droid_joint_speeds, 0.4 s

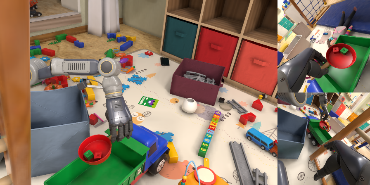R joints -31 6 -2 124 8 -87 0, 356 26 355, 2 15 -99, 79 60 11, 96, tips 15 -12 123, 21 106 124, 4 106 125, -13 107 122, -28 104 102. L joints 21 56 17 44 16 -79 -57, 643 396 308, -2 -1 -100, -92 39 1, 13, tips 14 -30 125, 22 -61 126, 4 -56 124, -12 -51 118, -28 -75 109. Torso joints 9. Camera 1129 -40 907, -56 63 -54, 72 69 7

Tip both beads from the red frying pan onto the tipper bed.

[0.00, 0.00, 0.00, 0.00, 0.00, 0.00, 0.00, 0.00, 0.000, 0.000, 0.000, 0.000, 0.000, 0.000, 0.000, 0.000, 0.000, 0.000, 0.000, 0.000, 0.000, 0.000, 0.000, -0.15, -0.19, -0.11, 0.42, -0.31, 0.16, -0.01, 1.00, 0.000, 0.000, 0.000, 0.000, 0.000, 0.000, 0.000, 0.000, 0.000, 0.000, 0.000, 0.000, 0.000, 0.000, 0.000, 0.000]
